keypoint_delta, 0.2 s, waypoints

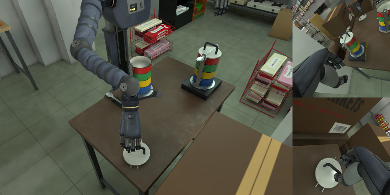R -39 647 432, 0 100 1, 5 1 -100, 32, tips 15 23 125, 21 71 126, 4 70 125, -13 71 121, -28 72 110. L 395 410 1133, -1 100 -9, 8 9 99, 26, tips 15 -26 124, 21 -68 126, 4 -67 125, -12 -68 122, -28 -70 109. Camera 734, 0 69 73, 100 0 0

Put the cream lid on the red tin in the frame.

R501503498500500498500499498t500500500m500500500l500500500 L500500501499499495500500504t500500500i500500500m500501500r500500500l500500500
